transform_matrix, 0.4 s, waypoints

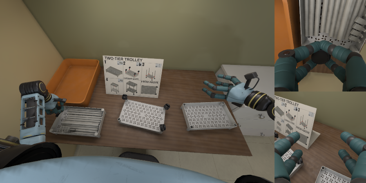R 471 -287 364, 75 52 -41, 57 -82 0, 69, tips 19 -43 131, 19 43 131, -19 43 131, -19 -43 131. L 335 525 140, 2 11 -99, -99 -16 -3, 0, tips 21 5 126, 19 -4 127, -19 -13 130, -19 16 130. Base. Head 8 56. Camera 122 11 749, 55 8 -83, 14 -99 0
right matrix: 0.338 0.569 0.750 0.471 0.236 -0.822 0.518 -0.287 0.911 0.002 -0.412 0.364; gripper: 0.069; thumb: 0.019 -0.043 0.131; index: 0.019 0.043 0.131; middle: -0.019 0.043 0.131; ring: -0.019 -0.043 0.131
left matrix: 0.161 -0.987 0.016 0.335 -0.981 -0.158 0.109 0.525 -0.105 -0.033 -0.994 0.140; gripper: 0.000; thumb: 0.021 0.005 0.126; index: 0.019 -0.004 0.127; middle: -0.019 -0.013 0.130; ring: -0.019 0.016 0.130
base: 0.000 0.000 0.000
head: 0.140 0.977

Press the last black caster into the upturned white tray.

right matrix: 0.338 0.569 0.750 0.471 0.236 -0.822 0.518 -0.288 0.911 0.002 -0.412 0.364
left matrix: 0.468 -0.883 0.034 0.378 -0.768 -0.388 0.509 0.450 -0.436 -0.265 -0.860 0.160; thumb: 0.019 -0.013 0.115; index: 0.019 0.026 0.102; middle: -0.019 0.026 0.100; ring: -0.019 -0.026 0.100
